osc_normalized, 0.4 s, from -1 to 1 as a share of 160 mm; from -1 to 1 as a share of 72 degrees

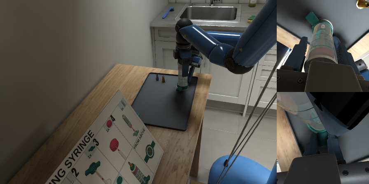R 426 -145 31, 12 57 -81, 98 -20 0, 21. L 435 -102 106, 0 0 -100, 49 -87 0, 60. Base. Camera 238 876 696, 34 -74 -58, -93 -36 -9

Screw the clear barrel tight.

[0.000, 0.000, 0.000, 0.000, 0.000, 0.000, 1.00, 0.004, 0.003, -0.002, 0.000, 0.000, 0.003, 0.07, 0.000, 0.000, 0.000]
